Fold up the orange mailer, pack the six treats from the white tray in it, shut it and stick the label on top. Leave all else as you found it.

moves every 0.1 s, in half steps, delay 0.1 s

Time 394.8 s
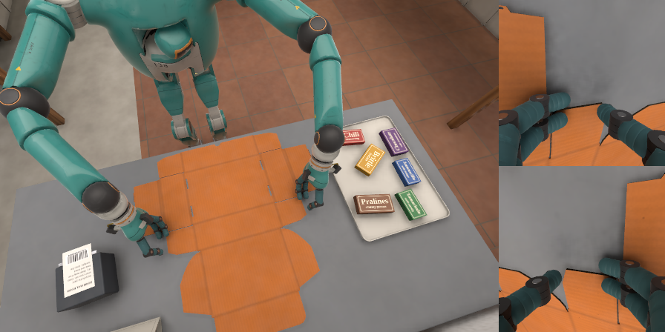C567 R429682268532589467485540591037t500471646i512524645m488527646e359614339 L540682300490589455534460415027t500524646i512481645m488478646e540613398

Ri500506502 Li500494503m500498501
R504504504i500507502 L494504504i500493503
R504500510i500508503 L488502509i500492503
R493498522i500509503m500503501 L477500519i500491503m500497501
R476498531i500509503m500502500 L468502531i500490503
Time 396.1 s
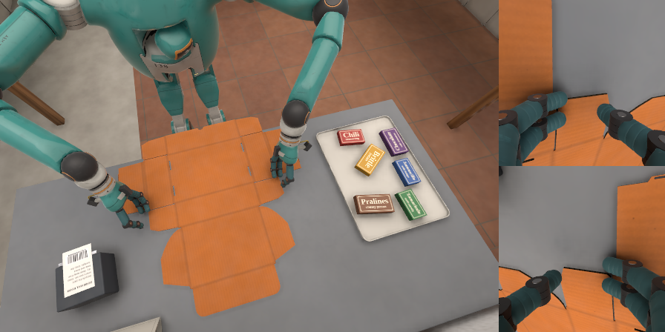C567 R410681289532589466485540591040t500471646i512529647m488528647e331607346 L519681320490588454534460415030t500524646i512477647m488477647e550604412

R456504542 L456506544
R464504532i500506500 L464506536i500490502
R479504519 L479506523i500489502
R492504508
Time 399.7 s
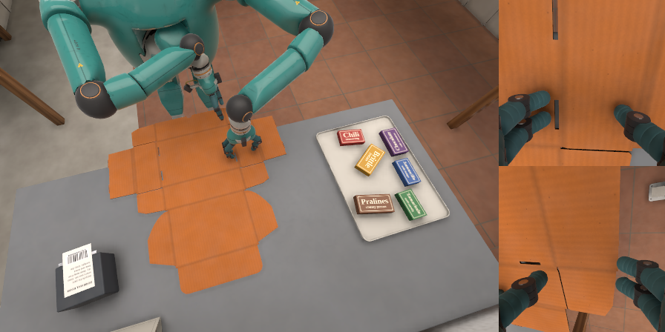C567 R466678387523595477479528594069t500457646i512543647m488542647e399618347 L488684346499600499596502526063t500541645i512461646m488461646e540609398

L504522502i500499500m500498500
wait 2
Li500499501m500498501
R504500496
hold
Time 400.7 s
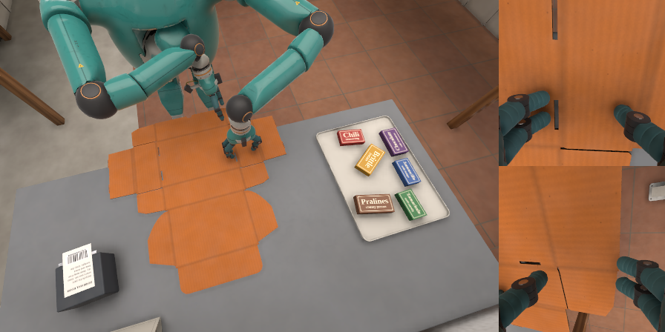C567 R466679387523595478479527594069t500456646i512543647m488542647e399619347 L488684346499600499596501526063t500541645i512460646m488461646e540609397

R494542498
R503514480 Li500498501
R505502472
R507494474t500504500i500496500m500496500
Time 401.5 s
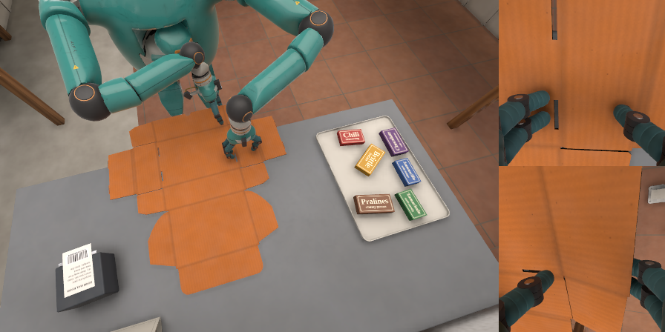C567 R466679382523595479477526594067t500464646i512546647m488550646e396619346 L488684345499600499596501527063t500541645i512460647m488460647e540609398

R519424437486504495500t500509497i500485499m500485500e494438490
R524442419482504495500t500519494i500476498m500476499
R527480405478504495500t500527490i500471495m500472496
R527520407480504495500t500519493m500479497 Lt500502501
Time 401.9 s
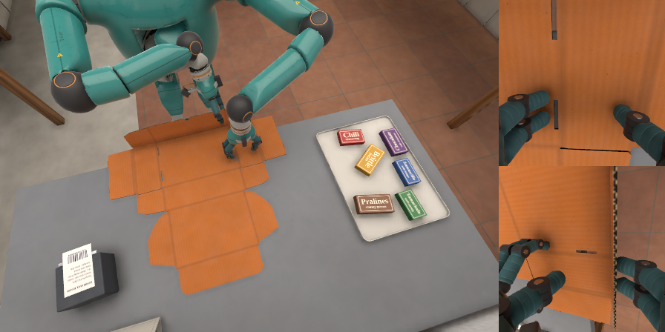C567 R470665368525591468480537591040t500480642i512537646m488537646e394607343 L488684345499600499596502527063t500541645i512460647m488460647e540609398

R515544441488504495500t500517494i500474494m500477495
R505550482t500489508i500504502m500502502
R497518516504498504500t500489509i500511504m500501503
R492484532512498511500t500491508m500502504
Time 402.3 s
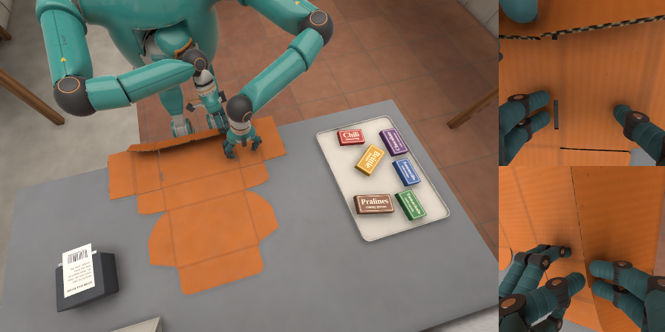C567 R473672360527589462483543589011t500490641i512516641m488520644e393611343 L488684345499600499596501527063t500541646i512460647m488460647e540609397

R492480540515498511500t500500502e514482503 Lm500496501
R492492542515498511500t500504501m500500501
R492502540517496511500t500505500m500502500
R492510538517496511500t500505500
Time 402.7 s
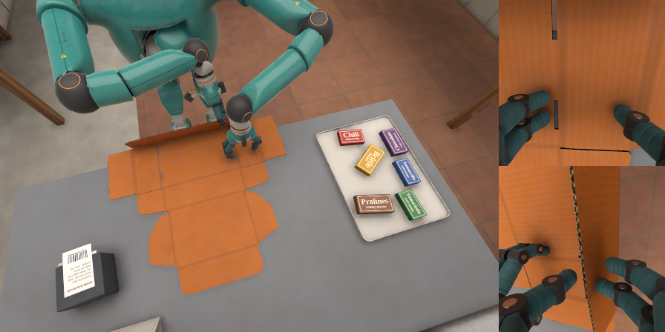C567 R470669369520594473478531592022t500487646i512531647m488521647e396608344 L488684345499600499596501527063t500541646i512460647m488460647e540609397

R492514538517498511500t500505500 Lt500503501
R492512536518498509500t500505500
R495506522512498507500t500506497i500494499m500493498 Lt500503500
Rt500516491i500484496m500484495
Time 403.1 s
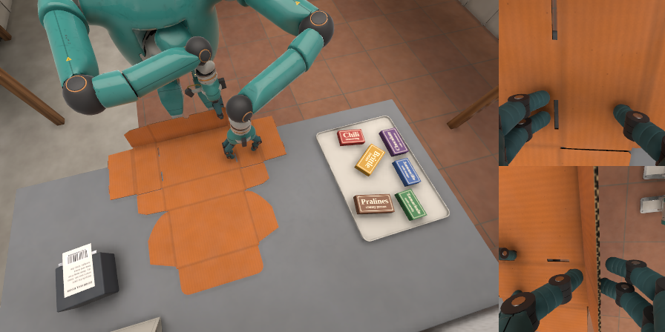C567 R468671377513598485474518595016t500493646i512531647m488522647e398611345 L488684345499600499596501527063t500541646i512460647m488460647e540609397

R502502500t500501500i500497500m500498500
Rt500494503i500497501m500504501 Lm500495500
Ri500499502
L504518502t500497500i500503500m500502500
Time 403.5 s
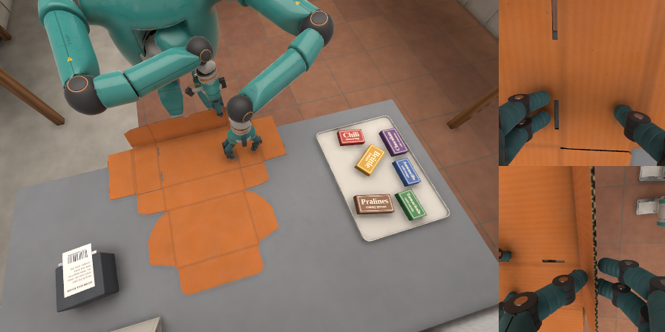C567 R468672378512598486474517595009t500495644i512524646m488519646e398612345 L488684345498600499596502527064t500541645i512460647m488460647e540609398

Ri500496500 L518492491502500500500t500490500i500505500m500508500
Ri500495500 L533464480500500504500m500511500
Ri500495500 L534452468493498516500t500495500i500505500m500505500
Ri500495500 L530464463489498525500t500497500i500505500m500504500
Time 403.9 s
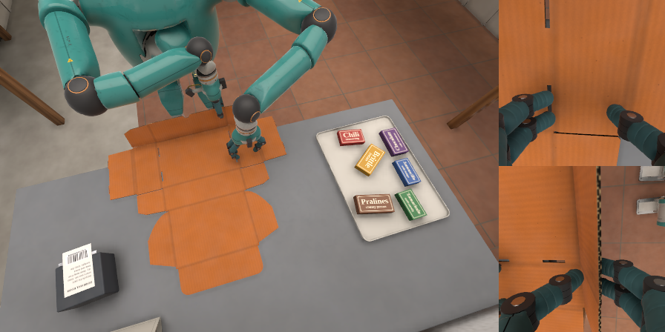C567 R468672377512598486474517595010t500493645i512519647m488521646e398612345 L492679342496600499596505527050t500533645i512464647m488467647e541608399

Rt500510495i500493497m500492498 L530478461487496529500t500499500i500501500m500501500
Rt500520488i500485493m500484494 L530482461486496531500t500488497i500508498m500509498
Rt500526482i500479490m500478491 L528484459486496533500t500499500i500503500m500502500
Rt500521486 L528484459486496533500
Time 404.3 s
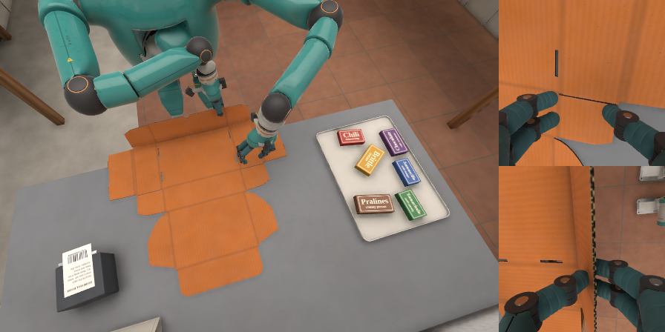C567 R468672377512598486474517595000t500500642i512514645m488515644e398612345 L498673333473596489592529528038t500526644i512470646m488472646e546607406

Rt500521486i500480491 L528484461486496531500
R500500500 L528484461484496531500
Rt500520487m500482493 L526486461484494531500
L526488461486494533500t500501500
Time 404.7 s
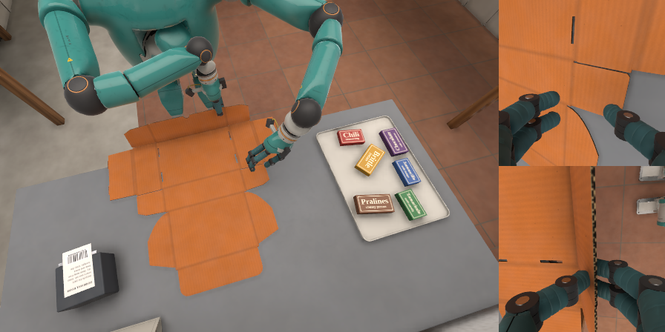C567 R468672377512598486474517595000t500501641i512514645m488515644e398612345 L504669324452585477581553526043t500530645i512470647m488471647e549612410

L522496461486496533500
L518506463486496531500
L514518469486496531500
L509528470486496531500
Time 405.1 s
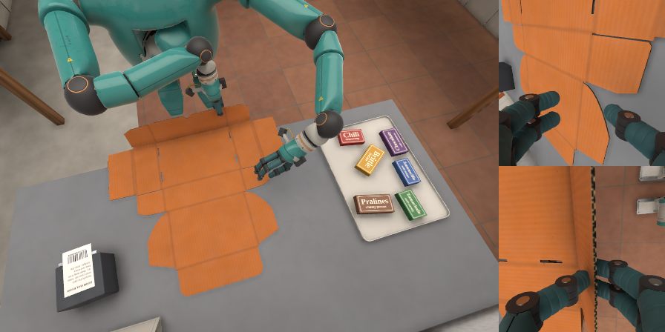C567 R468671377512598486474517595000t500501642i512514645m488515645e398612345 L508668316434568468564573522044t500531645i512470647m488471647e547619409

L507534470486494531500
L505532472487494529500
L503520484491496520500
L500508496
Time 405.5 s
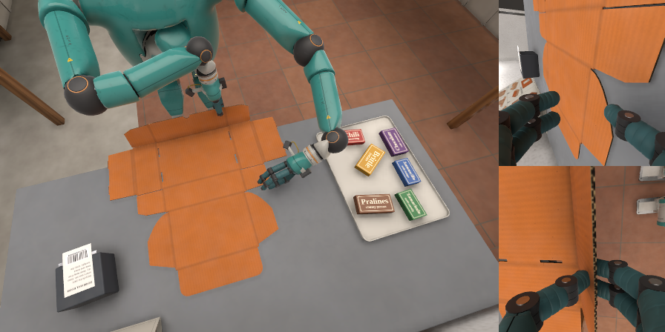C567 R468672377512598486474517595000t500500642i512514645m488515645e398612345 L510674310422548460545588516044t500531645i512470647m488471647e540631405

hold
hold
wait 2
R498502500
R498502502
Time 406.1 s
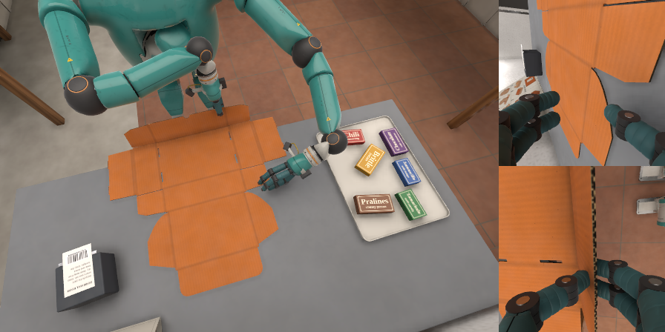C567 R468672377512598486474517595000t500500642i512514645m488515645e398612345 L510674309422547459544588516044t500531645i512470647m488471647e539632405

hold
hold
hold
R494484498502500492500
R490466498505500484500
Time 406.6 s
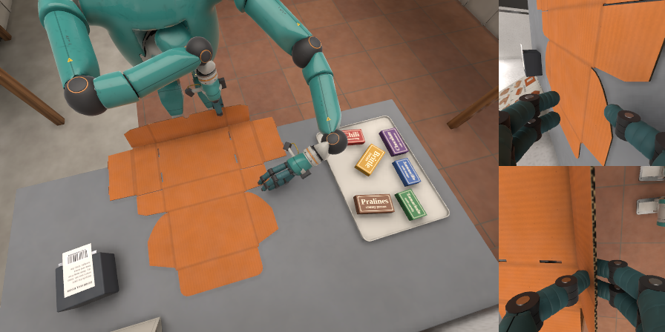C567 R468671377513598486474517595000t500500642i512514645m488515645e398612345 L510674309422547459544588516044t500531645i512470647m488471647e539632405

R486460495505500482500m500481491
R484462495505500482500
R484462495505500482500
R484464495505500484500 L498502498
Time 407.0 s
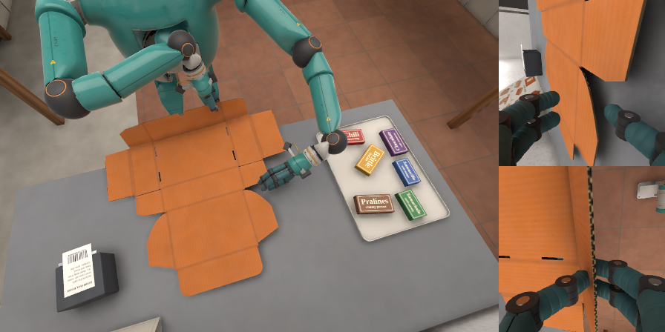C567 R465663377526596490476517596000t500500642i512513645m488515645e389610342 L510674309422547459544588516044t500531645i512470647m488471647e539632405

R490478498502500490500 L483508487
L463514478
R500500498 L453510478
L451504482m500501500
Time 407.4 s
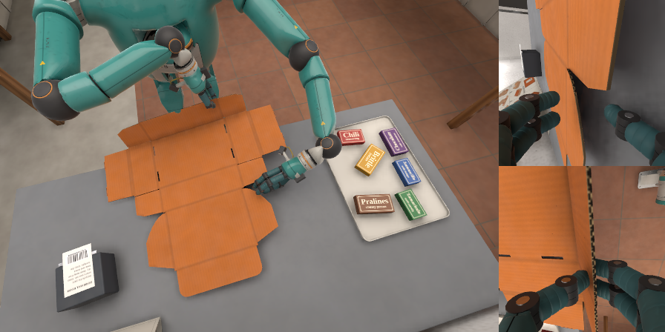C567 R463659376532594491477517596000t500500642i512513645m488515645e383610340 L504676306421547459544588516044t500531645i512470647m488471647e537633403

L449502486t500496499i500503499m500503499
L451502488t500498500i500502500m500501500
L453502486t500496499i500504499m500504499
R502502500t500515491i500485494m500485494 L457502488t500501500i500499500m500500501
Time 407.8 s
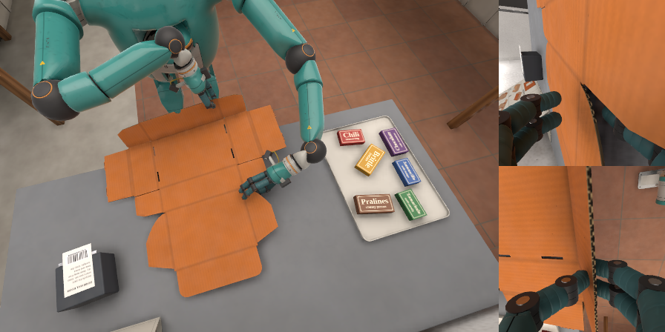C567 R463659376532594491477517596000t500500642i512513645m488515645e383610340 L493676303422547459544588516040t500529645i512472646m488472646e534635400

R506508502500500502500t500505497i500495498m500495498 L472502493t500501500i500499500m500499500
R510516504498500506500t500499500i500501500m500501500 Lt500501501i500499501
R512518505498500508500t500498500i500502500m500502500
R512518505498500510500t500497500i500503500m500503500
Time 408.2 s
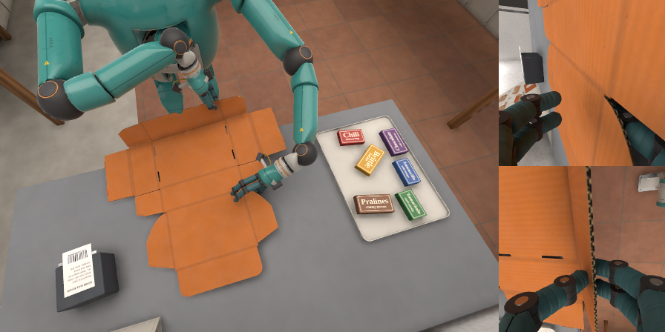C567 R465661377529595490477517596000t500498643i512515645m488516645e385610341 L488677302421547459544588516040t500529645i512472647m488472646e533635399

R512518503498500510500t500496500i500503500m500504500
R512512505498500508500t500484502i500509501m500508501
R506480510t500484502i500509501m500508501
R498448508t500487502m500504501e506462498
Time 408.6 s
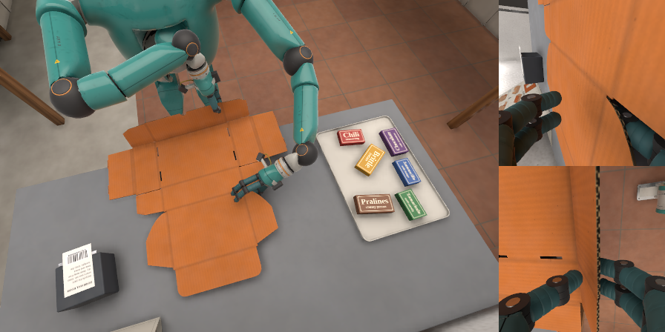C567 R467664377522597488476517595016t500488644i512521646m488522646e391610343 L489677302421547459544588516041t500530646i512472647m488472646e533635399

R487450483t500493501
R478468451i500499500m500498500
R474490427504500500500i500497501m500496500 Lt500499500
R470510416506500500500i500495500
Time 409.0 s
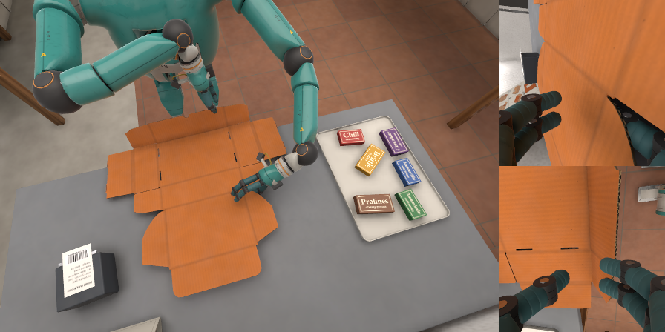C567 R464655371523597488476517595029t500479645i512525646m488524647e388604341 L489677302421546459544588516041t500530646i512472647m488472646e533635399

R470538420514498499500
R471562431522498497500i500498500
R473576439526496495500
R473580443526496495500
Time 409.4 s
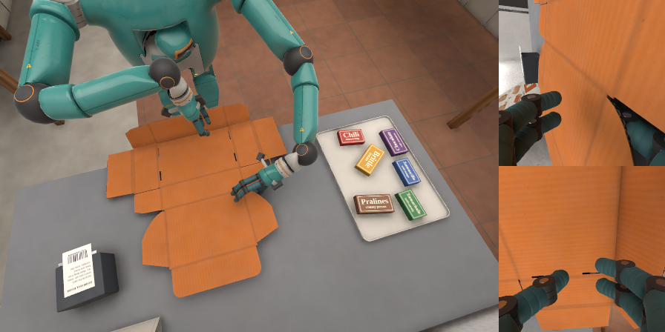C567 R458665355524597502475505597026t500478645i512521646m488521647e372611339 L489677302422547459544588516040t500529646i512472647m488472646e533635399

R476576453522498495500
R484568465518498497500
R491558480
R496548490
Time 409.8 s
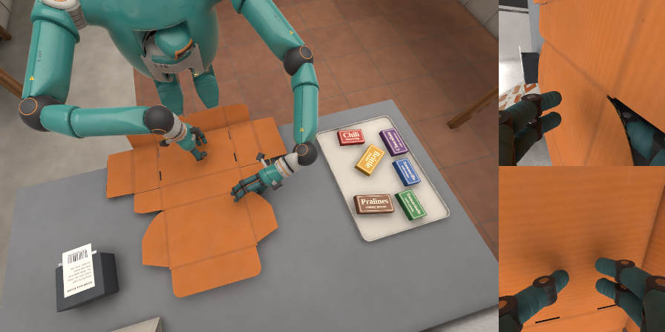C567 R453680346526595518472490596026t500478645i512521647m488521647e364622340 L489677302422547459544588516040t500529646i512472647m488472646e533635399

R498530498t500499501
Rt500496502 Lt500498499
Lt500497499
Rt500495502
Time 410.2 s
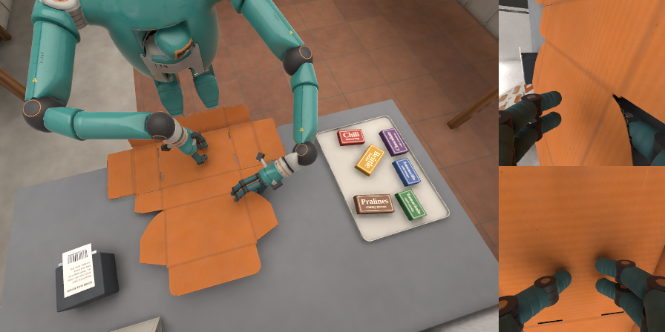C567 R454683345527595517472491596023t500481644i512521646m488521647e363625341 L489677302421546459544588516042t500531646i512472647m488472646e532635399

Rt500495503 L500496500498502498500
Rt500494503 L496498504492508494500
L492500508486514491500
Rt500493503i500499501 L489500512485518489500
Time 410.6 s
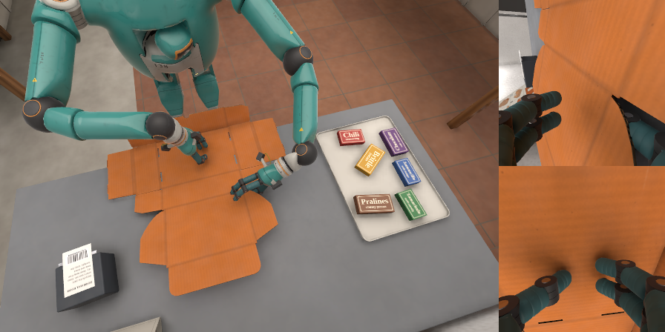C567 R454683345527595517472491596023t500481644i512521646m488521647e363625341 L488677302421547460547588510042t500531645i512472647m488472646e533636399

Rt500492503 L487500513483518489500t500501499i500495499m500495500
Rt500491503 L487496515481518489500t500505499i500493499m500493500
L487492517481518489500t500505500i500494500
Rt500491503 L489486519481518489500i500496500
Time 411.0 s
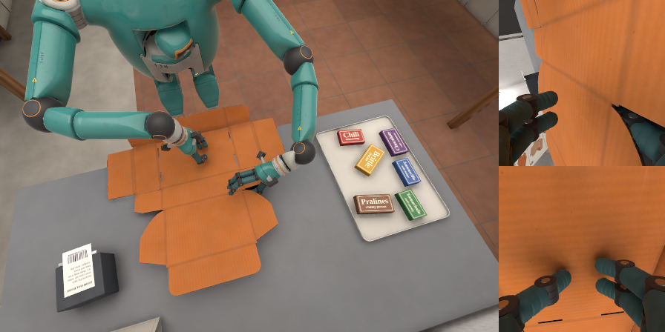C567 R454683345527595517472491596023t500481645i512521646m488521647e363625341 L486677305420548464554584491052t500536645i512467646m488467646e533636400

Rt500490503 L491482524479516489500
Ri500500501 L489480525479516489500
Rt500489503 L489480525479518489500t500502500i500494500m500494500
Rt500489503 L489482525478518491500t500504500i500493500m500492500
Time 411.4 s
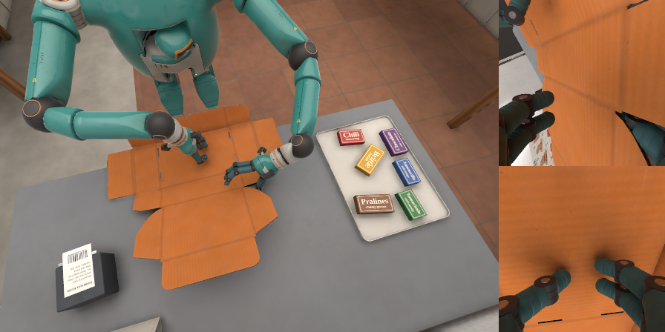C567 R454683345527595517472491596023t500480645i512521647m488521647e363625341 L484673310420549466558576471059t500541645i512464646m488465646e537635403

Rt500488503 L489486527478518491500t500503500
L491488528476518491500
Ri500501501 L491488528476518491500t500502500i500494500m500494500
Rt500488503 L491492528477518489500t500505500i500492500m500492500
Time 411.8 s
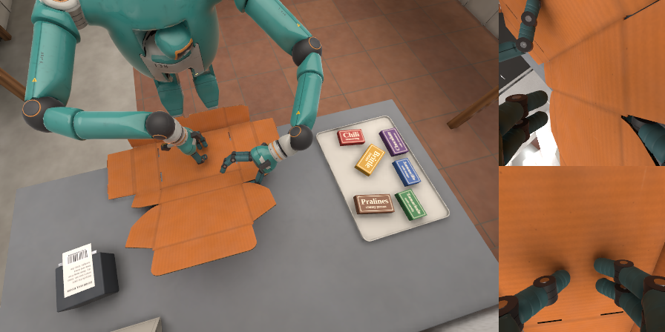C567 R454683345527595517472491596024t500480645i512520647m488521647e363625341 L482669316419549468558564450073t500548645i512458646m488458646e540635407

Rt500487503 L491496528475518489500t500504500
Ri500502501 L493500526473518489500
Rt500487504 L495504524471518489500
Rt500487504 L495504524469518488500t500496501
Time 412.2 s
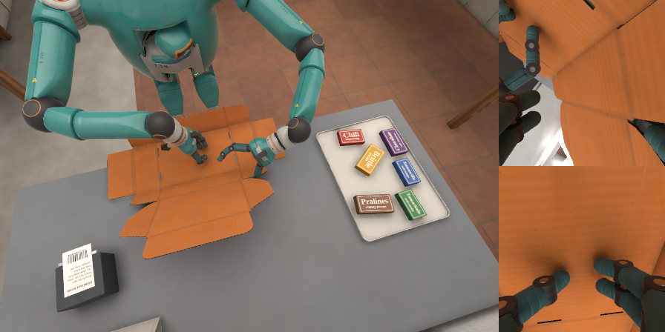C567 R454683345527595517472491596024t500479645i512520647m488521647e363625341 L481668321419550469555547431088t500556645i512451646m488450646e543635412

Rt500486504i500503501 L495506524469518488500t500495501
L495506524469520488500t500494501
L495506524469520488500t500498501i500495500m500496500
Ri500503501 L495508526469518486500t500503501i500492500m500492500
